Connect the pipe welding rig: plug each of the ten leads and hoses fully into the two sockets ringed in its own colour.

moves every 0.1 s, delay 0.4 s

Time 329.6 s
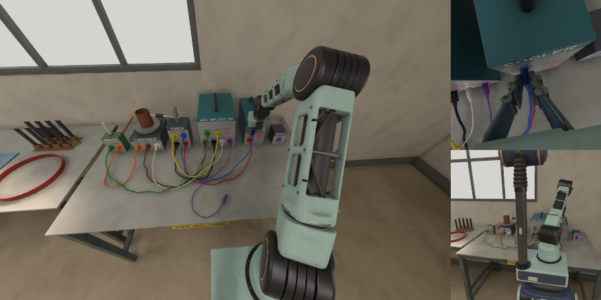C545 R539637428497590543600500507014e546524327 E496546

hold
R500501499
R500500499
R500496497500501500500
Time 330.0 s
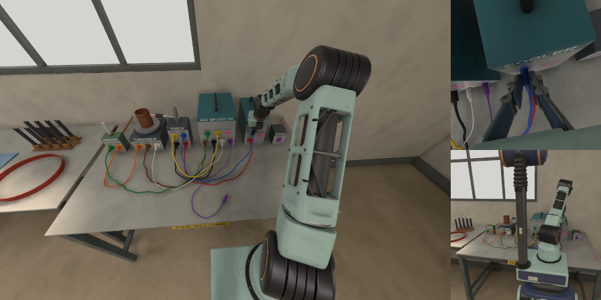C545 R540637428497590542600500507023e547524326 E496546

R501490493500502500500
R505483484500508500500
R509479475500515500500
R514479469500523500500
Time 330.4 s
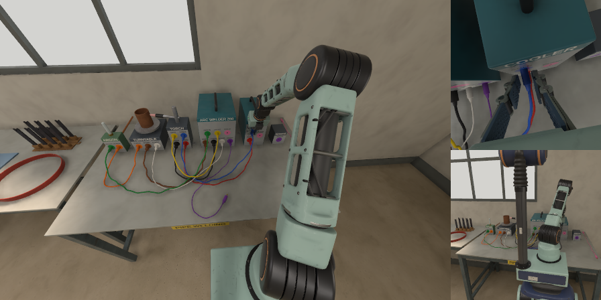C545 R540637427497590543600500507027e547524326 E496546

R519484466499529500500
R524492469499532500500
R528500474499533499500
R531506477499534499500
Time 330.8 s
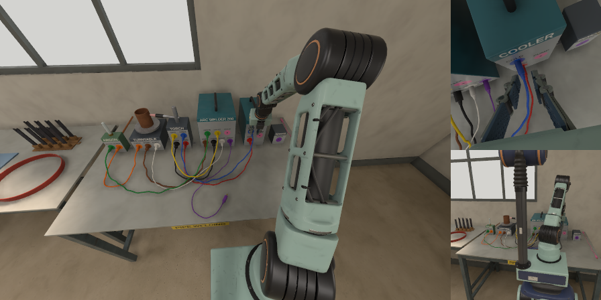C545 R543629417506590543599500486027e539514316 E496546

R532509480500533499500
R533511480500533499500
R532510481500533499500
R532510481500533500500e493512515
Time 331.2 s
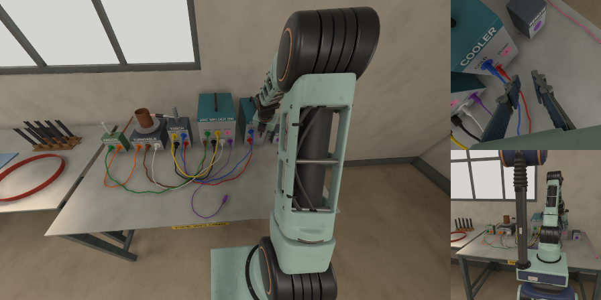C545 R555627405525591535581500441027e528511312 E496546

R532510480499534500500e497513517
R532510481499533499500e499515519
R531510481500533499500e500516519
R531510481500533500500
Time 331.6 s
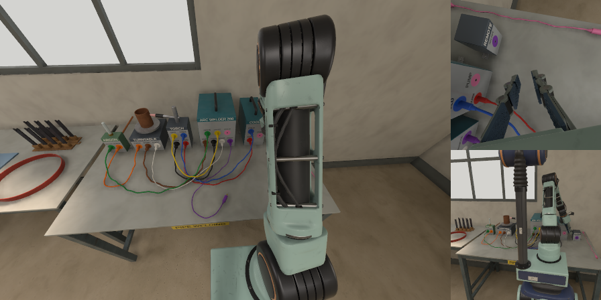C545 R567631398537590521549500413027e523514315 E496546

R532510480500533500500
R532510480500533499500
R531510480500533499500
R530510481500532500500
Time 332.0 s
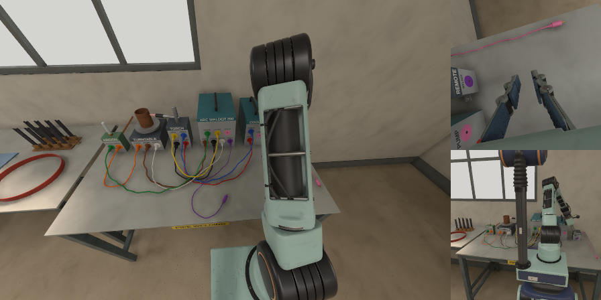C545 R582636388542591497494500400027e523522325 E496546

R530510481500532500500
R531510481500533500500
R531511481500533500500
R531511481500532500500
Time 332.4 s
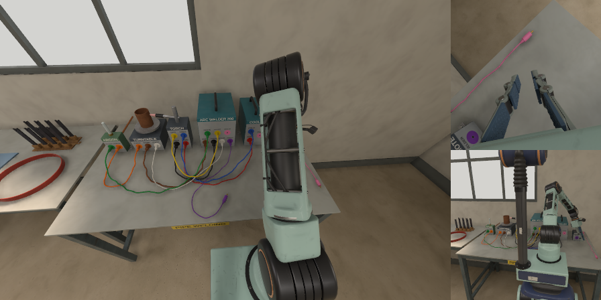C545 R596641379536591477447500415026e529531334 E496546

R531512481501532499500
R529513482501530499500
R526514484500527500500
R519512488500520500500
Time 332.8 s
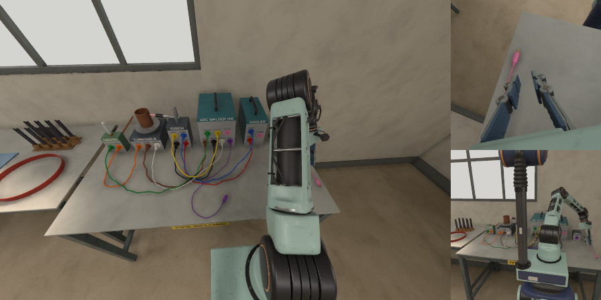C545 R607645372523591464416500445027e538539339 E496546

R512508492500512500500
R505503497500505500500
hold
hold
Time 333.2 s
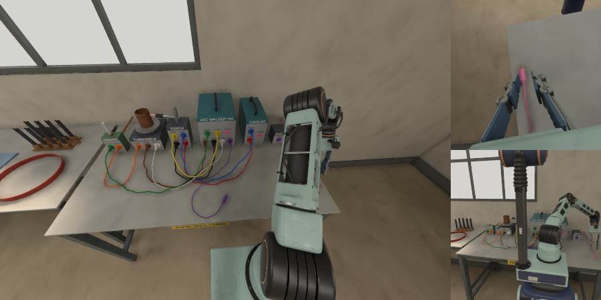C545 R619650365506591458401500486027e553549342 E496546

hold
R501505500
R502512500
R502521500
